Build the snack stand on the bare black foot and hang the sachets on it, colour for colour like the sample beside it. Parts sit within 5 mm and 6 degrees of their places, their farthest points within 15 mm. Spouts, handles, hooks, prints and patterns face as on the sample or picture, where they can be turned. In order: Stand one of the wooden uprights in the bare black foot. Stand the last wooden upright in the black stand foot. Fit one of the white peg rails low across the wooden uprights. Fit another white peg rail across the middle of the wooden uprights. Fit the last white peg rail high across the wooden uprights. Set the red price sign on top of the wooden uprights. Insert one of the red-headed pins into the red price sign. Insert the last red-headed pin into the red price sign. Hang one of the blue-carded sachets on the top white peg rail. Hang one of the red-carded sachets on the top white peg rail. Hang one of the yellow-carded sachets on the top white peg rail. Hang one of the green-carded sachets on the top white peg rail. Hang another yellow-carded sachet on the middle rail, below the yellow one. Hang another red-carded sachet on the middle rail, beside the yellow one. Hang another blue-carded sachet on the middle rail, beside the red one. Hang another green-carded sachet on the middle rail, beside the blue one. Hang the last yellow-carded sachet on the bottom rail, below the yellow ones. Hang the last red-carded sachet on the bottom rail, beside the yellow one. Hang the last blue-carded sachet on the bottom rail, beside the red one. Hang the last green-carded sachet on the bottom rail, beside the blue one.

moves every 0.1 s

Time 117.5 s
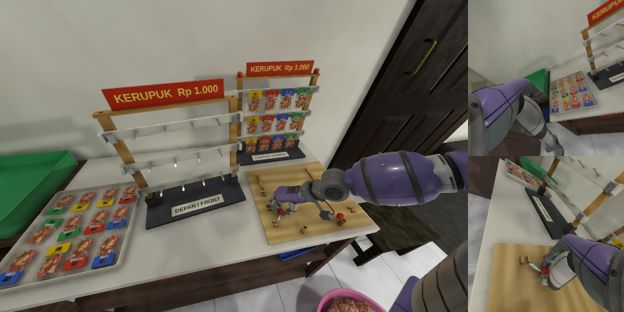C540 R544634330500600500411500546015t516532624i521563626m504562625r487557622e614538291 L395536238500600500554500416096t515512623i521394624m504394625r487393622e397535160 E468540

hold
hold
Re498496504 Le499500500
hold
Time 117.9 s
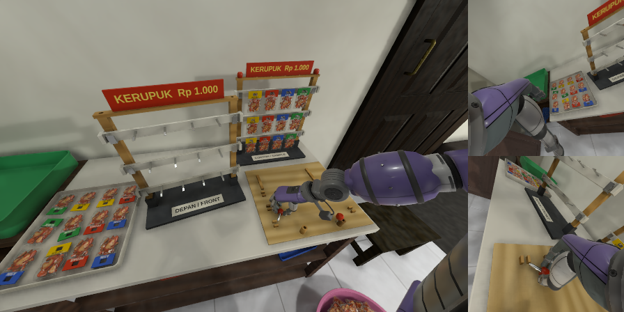C540 R544635330500600500411500546015t515532624i521563626m504562625r487557622e613538291 L395536238500600500554500416096t515512623i521394624m504394625r487393622e397536160 E468540

hold
hold
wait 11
Re487479520
Re486478522
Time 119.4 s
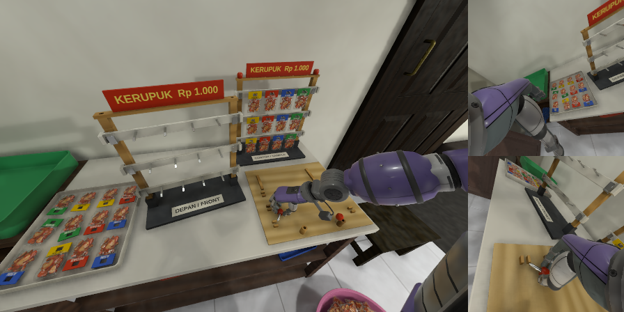C540 R544635330500600500411500546015t515532624i521563626m504562625r487557622e613537292 L395537238500600500554500416096t515512623i521394624m504394625r487393622e397536160 E468540

R500495500
R499486500
R498474501501500500500
R498463502502499500500
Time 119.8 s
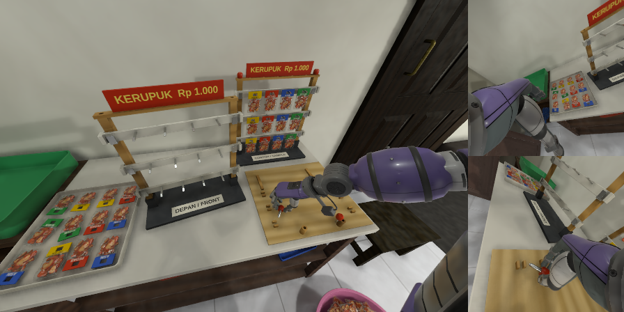C540 R544627330500600501411500546015t515532624i521563626m504562625r487557622e615536288 L395537238500600500554500416096t515512623i521394624m504394625r487393622e397536160 E468540

R494456503506496501500e485437515 Le499500500
R489453506512492503500e472417526
R477443508518485505500e475421520
R461427507524476507500e480431510
